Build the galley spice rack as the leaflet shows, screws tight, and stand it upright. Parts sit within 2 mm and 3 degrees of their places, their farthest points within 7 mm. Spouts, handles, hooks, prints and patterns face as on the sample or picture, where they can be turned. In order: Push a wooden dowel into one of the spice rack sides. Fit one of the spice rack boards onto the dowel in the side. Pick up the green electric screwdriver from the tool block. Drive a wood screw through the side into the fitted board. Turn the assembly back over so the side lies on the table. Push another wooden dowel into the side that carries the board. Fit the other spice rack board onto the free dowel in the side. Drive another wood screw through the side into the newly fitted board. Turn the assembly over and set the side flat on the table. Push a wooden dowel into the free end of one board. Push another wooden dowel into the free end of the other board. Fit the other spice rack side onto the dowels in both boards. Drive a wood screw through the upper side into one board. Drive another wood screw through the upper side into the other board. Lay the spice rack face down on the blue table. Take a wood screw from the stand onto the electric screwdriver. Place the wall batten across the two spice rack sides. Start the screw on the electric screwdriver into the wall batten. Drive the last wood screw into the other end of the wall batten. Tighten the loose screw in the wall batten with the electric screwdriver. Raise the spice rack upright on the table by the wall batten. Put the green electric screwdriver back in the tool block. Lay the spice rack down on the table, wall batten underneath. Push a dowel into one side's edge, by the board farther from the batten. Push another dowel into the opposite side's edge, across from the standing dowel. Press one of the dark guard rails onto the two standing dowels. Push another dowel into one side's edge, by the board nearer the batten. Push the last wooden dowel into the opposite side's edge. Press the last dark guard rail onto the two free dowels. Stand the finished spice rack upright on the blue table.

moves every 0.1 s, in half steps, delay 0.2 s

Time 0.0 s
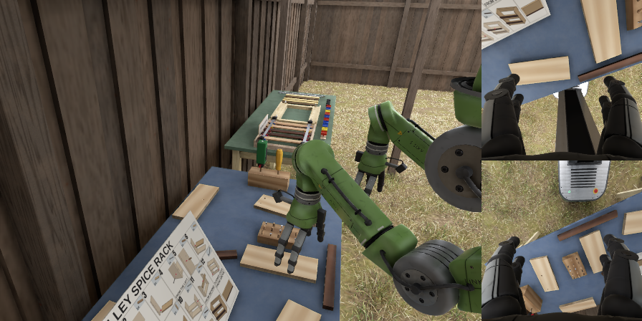C525 R605626467500600500437500422126t518426647i518574647m482574647r482426647e659591420 L547634412500600500563500577126t518574647i518426647m482426647r482574647e588594351

hold
R502494498 L500494498
R502480498e500482500 L500480498e500482500
R500466500e500466500 L502466500e500468500
R500460500e500460500 L502460500e500460500
R502468498e500468500 L502468498e500466500
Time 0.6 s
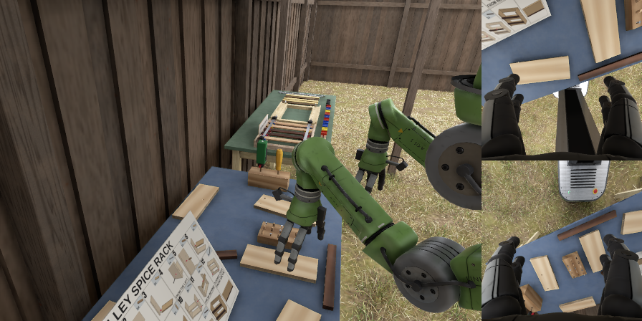C525 R605624467500600500437500422126t518426647i518574647m482574647r482426647e659590420 L547631412500600500563500577126t518574647i518426647m482426647r482574647e588593351

R502482498e500482500 L502482498e500480500
hold
hold
R487490511504500504500 L492482499
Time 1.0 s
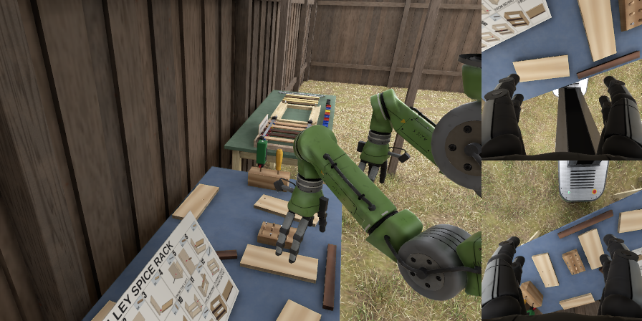C525 R605618467500600500437500422126t518426647i518574647m482574647r482426647e659583420 L547625412500600500563500577126t518574647i518426647m482426647r482574647e588586351

R472482524507500508500e491502509 L480464500502500502500e491488511
R457476541507500510500e464504531 L462454499504500506500e485484517
R446474554507500510500 L442452500505498508500e478486524
R437472565507498508500 L422454500507498508500
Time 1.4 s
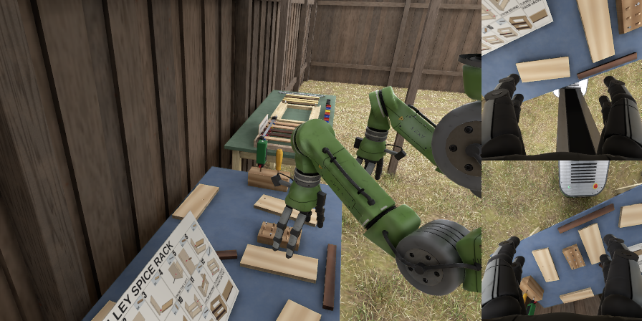C525 R601616470497600503437500422126t518426647i518574647m482574647r482426647e658583421 L544621412499600501563500577126t518574647i518426647m482426647r482574647e588584352

R429472574 L408454499507500510500
R426472578 L402458500507500512500
R426472580502498502500 L400462500509498511500
R428474580 L400466498509498511500
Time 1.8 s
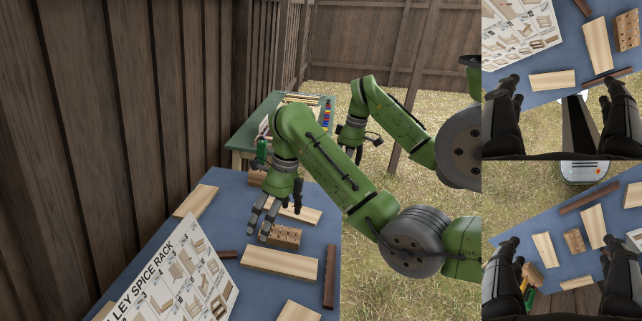C525 R587611485493600505438500422126t518426647i518574647m482574647r482426647e645582433 L527611412493600506563500578126t518574647i518426647m482426647r482574647e581581358

R428476578500498500500 L402468498509498513500
R431478573e431460569 L402470498509498513500
R437478569500498500500e439452563 L400470498509498513500
R446482560500500500500e446456554 L400472498509500513500e439486517
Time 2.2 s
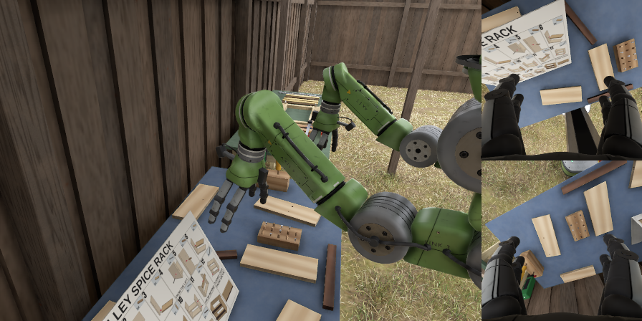C525 R571606501494600504439500421126t518426647i518574647m482574647r482426647e628576448 L505604412485598512562500579126t518574647i518426647m482426647r482574647e570580364

R456486550500500498500e453464546 L400474498509500513500e441482513
R467490537e465476535 L406476497509498513500e443484510
R478492524 L414478499509498511500e447488510
R491494513 L426480498507498512500
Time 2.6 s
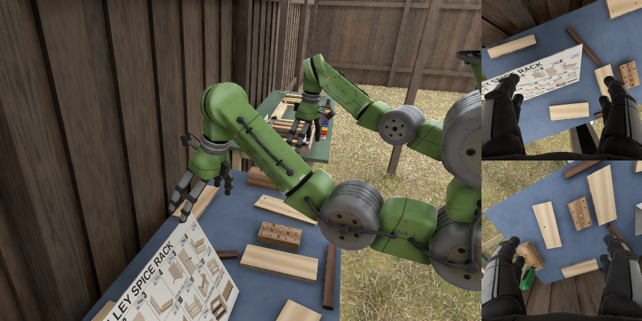C525 R560603514496600503439500421126t518426647i518574647m482574647r482426647e617566460 L482599412478596517561500579126t518574647i518426647m482426647r482574647e557576368

R498496504500500502500 L440484499507498510500
L456488499505500508500
R504498498 L470492500504500506500
L486496499
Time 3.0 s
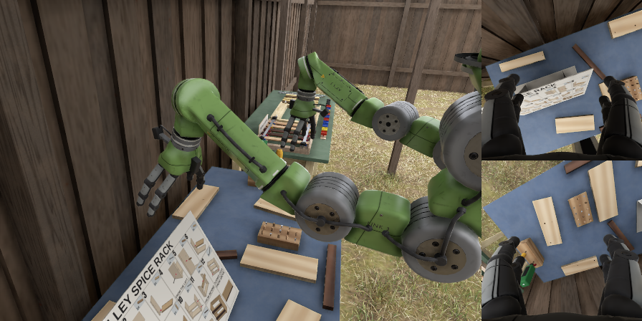C525 R558602516496600503439500420126t518426647i518574647m482574647r482426647e614564464 L468595412472594521561500580126t518574647i518426647m482426647r482574647e547574370

hold
hold
hold
hold
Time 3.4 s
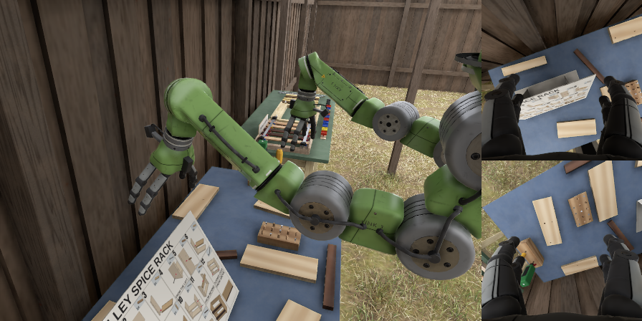C525 R558602516495600503439500420126t518426647i518574647m482574647r482426647e614564463 L463594412470593523561500580126t518574647i518426647m482426647r482574647e544573370

hold
R504498498 L504498500
R506498498
hold
L504498498
hold
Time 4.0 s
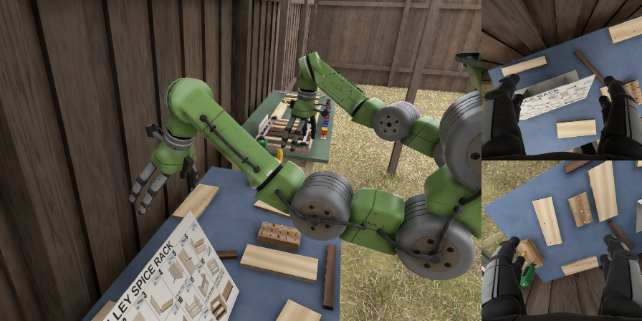C525 R558602516495600503439500420126t518426647i518574647m482574647r482426647e614564463 L464594413470593523561500580126t518574647i518426647m482426647r482574647e544573370

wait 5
L504498500
hold
hold
hold
hold
B502496499
B507489496
B512481493
